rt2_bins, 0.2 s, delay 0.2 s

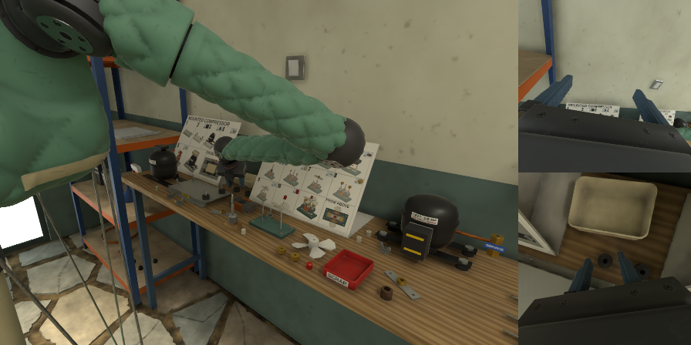R 719 -77 31, 48 12 -87, 25 -97 0, 45. L 594 372 670, 91 -41 -7, -41 -91 2, 110. Base. Camera -228 -720 459, 83 47 -31, 49 -87 0

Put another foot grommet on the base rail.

0 128 128 127 128 128 128 151 128 128 128 128 128 128 0 128 128 128
